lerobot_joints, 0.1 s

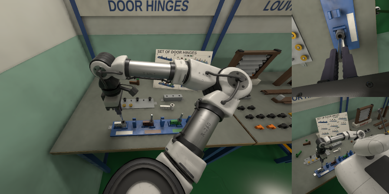R joints 52 111 -66 131 -60 94 -6, 541 108 158, 2 -1 -100, -100 0 -2, 9. Torso joints 573. Base. Camera 252 -3 519, 72 -3 -69, -4 -100 0
{"j1.pos": 52.2, "j2.pos": 110.5, "j3.pos": -66.2, "j4.pos": 130.8, "j5.pos": -60.1, "j6.pos": 93.7, "j7.pos": -6.2, "grip.pos": 8, "t1.pos": 573.4, "forward.pos": 0.0, "left.pos": 0.0, "turn_left.pos": 0.0}

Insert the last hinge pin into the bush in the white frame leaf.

{"j1.pos": 52.2, "j2.pos": 110.1, "j3.pos": -67.0, "j4.pos": 131.2, "j5.pos": -60.9, "j6.pos": 93.2, "j7.pos": -6.2, "grip.pos": 6, "t1.pos": 573.4, "forward.pos": 0.0, "left.pos": -0.1, "turn_left.pos": 0.0}
